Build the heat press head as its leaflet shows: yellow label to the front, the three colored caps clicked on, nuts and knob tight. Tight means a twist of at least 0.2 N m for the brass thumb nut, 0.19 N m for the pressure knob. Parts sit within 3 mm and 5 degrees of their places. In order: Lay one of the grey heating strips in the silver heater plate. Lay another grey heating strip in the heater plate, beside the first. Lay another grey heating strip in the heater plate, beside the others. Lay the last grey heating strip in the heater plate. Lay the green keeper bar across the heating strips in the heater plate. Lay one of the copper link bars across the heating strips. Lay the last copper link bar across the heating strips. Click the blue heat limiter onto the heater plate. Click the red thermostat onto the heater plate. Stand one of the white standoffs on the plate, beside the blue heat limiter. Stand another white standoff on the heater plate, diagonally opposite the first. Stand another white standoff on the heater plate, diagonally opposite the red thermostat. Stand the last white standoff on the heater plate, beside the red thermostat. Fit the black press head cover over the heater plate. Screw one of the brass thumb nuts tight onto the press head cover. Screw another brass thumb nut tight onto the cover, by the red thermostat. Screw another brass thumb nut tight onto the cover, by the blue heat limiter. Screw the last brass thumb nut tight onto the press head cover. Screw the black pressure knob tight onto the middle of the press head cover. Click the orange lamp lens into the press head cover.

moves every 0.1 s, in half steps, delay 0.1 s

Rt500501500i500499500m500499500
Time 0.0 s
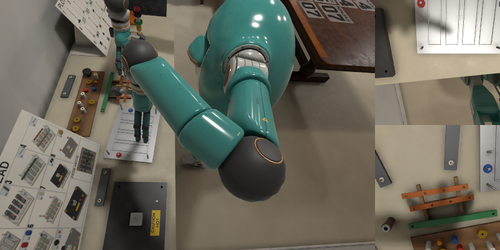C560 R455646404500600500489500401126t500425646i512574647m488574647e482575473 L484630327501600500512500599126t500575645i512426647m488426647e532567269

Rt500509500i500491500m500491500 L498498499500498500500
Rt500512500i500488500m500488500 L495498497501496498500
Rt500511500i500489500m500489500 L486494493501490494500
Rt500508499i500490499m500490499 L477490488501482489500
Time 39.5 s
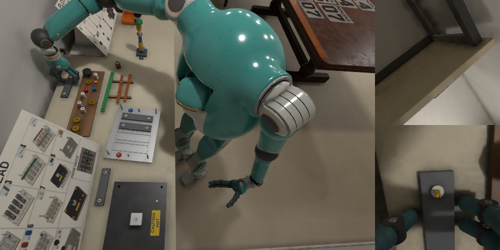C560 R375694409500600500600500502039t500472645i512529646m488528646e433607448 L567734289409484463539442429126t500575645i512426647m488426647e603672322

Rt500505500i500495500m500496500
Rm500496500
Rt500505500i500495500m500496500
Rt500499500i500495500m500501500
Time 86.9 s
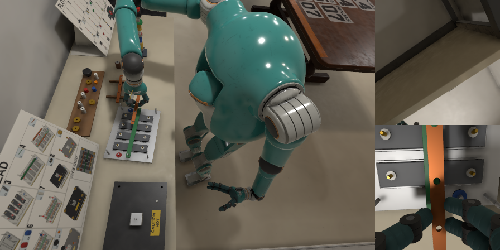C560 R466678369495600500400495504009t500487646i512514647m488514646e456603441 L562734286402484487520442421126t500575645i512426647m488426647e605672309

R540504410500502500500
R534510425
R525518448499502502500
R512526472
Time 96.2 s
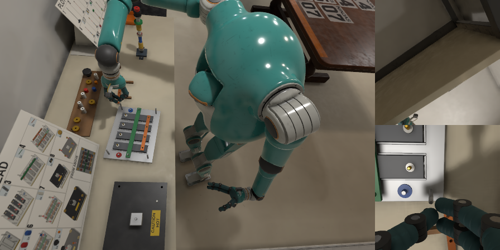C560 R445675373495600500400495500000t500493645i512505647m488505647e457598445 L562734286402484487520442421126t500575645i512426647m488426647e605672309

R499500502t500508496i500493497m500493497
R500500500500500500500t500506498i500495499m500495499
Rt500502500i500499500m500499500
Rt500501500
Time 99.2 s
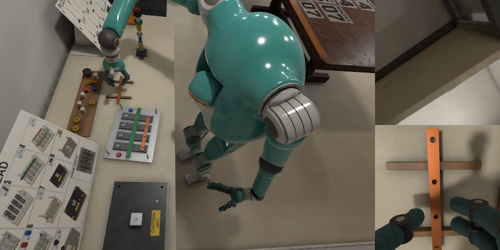C560 R437683403495600500401495490026t500478646i512521647m488521647e467597468 L562734286402484487520442421126t500575645i512426647m488426647e605672309

R502540501e497514494
R500536500
R500524500
R502512501
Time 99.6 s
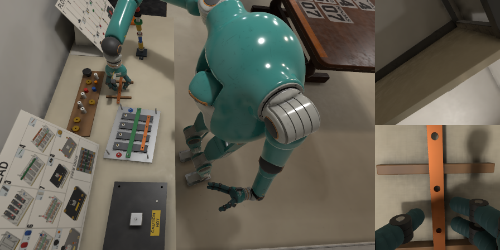C560 R438691403494600499401494491026t500478646i512521647m488521647e466601467 L562734286402484487520442421126t500575645i512426647m488426647e605672309

R500504500
hold
hold
Rt500505500i500496500m500495500
Ri500495500
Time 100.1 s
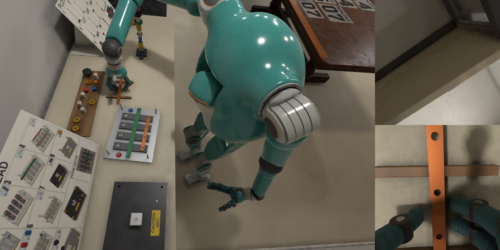C560 R438692403494600499401494491026t500478646i512521647m488521647e466601466 L562734286402484487520442421126t500575645i512426647m488426647e605672309

Rt500506500i500495500m500495500
Rt500506500i500495500m500495500
Rt500505500i500495500m500495500
Rt500505500i500495500m500495500
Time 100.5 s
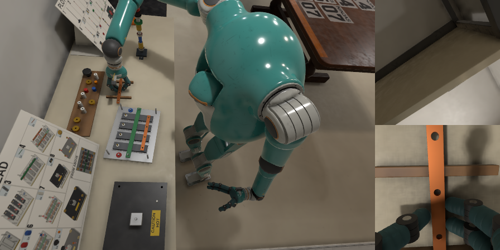C560 R438692403494600499401494491013t500485646i512515647m488515647e466601466 L562734286402484487520442421126t500575645i512426647m488426647e605672309

Rt500502499i500499499m500499499
Rt500505498i500497498m500497498
Rt500508496i500494497m500494497
Rt500509496i500493497m500493497
R500498500i500493498
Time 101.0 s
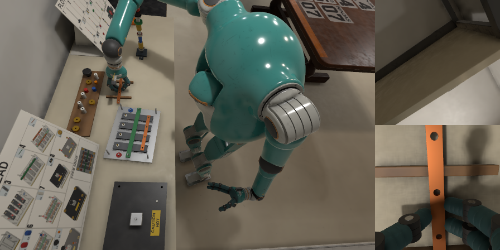C560 R438692403494600499401494491010t500486646i512514646m488514646e466601466 L562734286402484487520442421126t500575645i512426647m488426647e605672309

R500486500m500493498
R501470498500502500500
R503450490
R504436479500502500500
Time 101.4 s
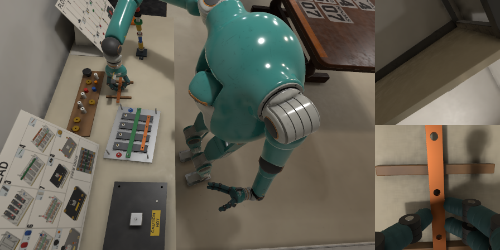C560 R438689403494600499401494491010t500487645i512514647m488514646e466600467 L562734286402484487520442421126t500575645i512426647m488426647e605672309

R507434461500504500500
R513442439500506500500
R517458419500506500500
R519472406500506500500
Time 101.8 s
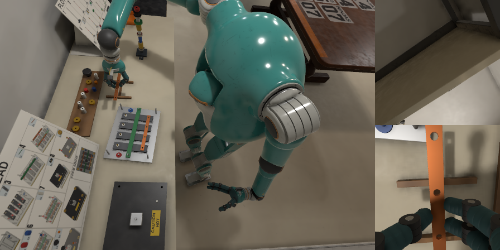C560 R440676395494600499400494494009t500487645i512514647m488514647e464595464 L562734286402484487520442421126t500575645i512426647m488426647e605672309

R521482398500506500500
R523490399500506500500e469508412
R523498399500506500500e474510408
R520504400500506500500e479514406
